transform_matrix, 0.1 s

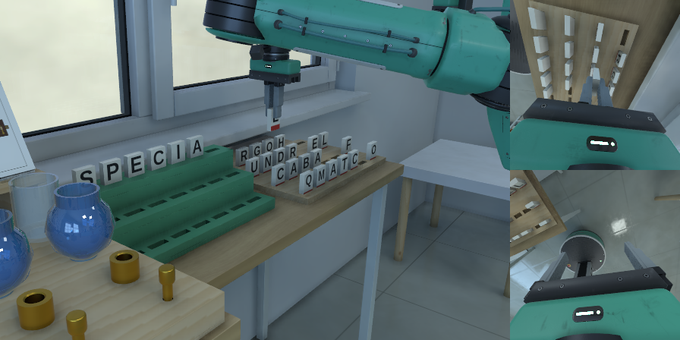R 468 -237 266, 0 0 -100, 0 -100 0, 110. L 603 236 120, 0 0 -100, 97 22 0, 11. Base. Camera -267 1002 369, 73 -60 -32, -63 -78 2
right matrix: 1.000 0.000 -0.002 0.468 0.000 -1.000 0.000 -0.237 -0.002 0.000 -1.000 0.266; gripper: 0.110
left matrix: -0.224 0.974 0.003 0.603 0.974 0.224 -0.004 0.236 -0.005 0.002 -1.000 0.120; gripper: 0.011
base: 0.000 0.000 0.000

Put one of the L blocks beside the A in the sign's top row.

right matrix: 1.000 0.000 -0.002 0.467 0.000 -1.000 0.000 -0.237 -0.002 0.000 -1.000 0.265
left matrix: -0.225 0.974 0.000 0.590 0.974 0.225 0.000 0.289 0.000 0.000 -1.000 0.123; gripper: 0.000
